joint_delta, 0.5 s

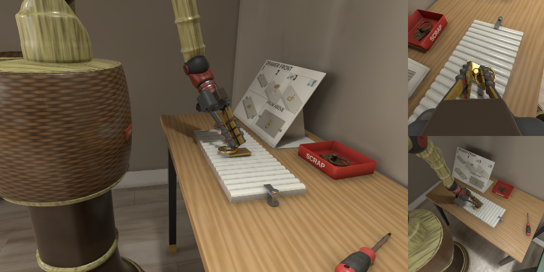R joints -29 7 82 76 -91 40 162, 514 65 44, 48 -47 -74, -73 -69 -4, 18. Torso joints 364. Base. Camera 430 -694 358, -2 93 -37, 100 3 4

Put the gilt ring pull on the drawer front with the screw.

R505526469501538491447490 B500500500
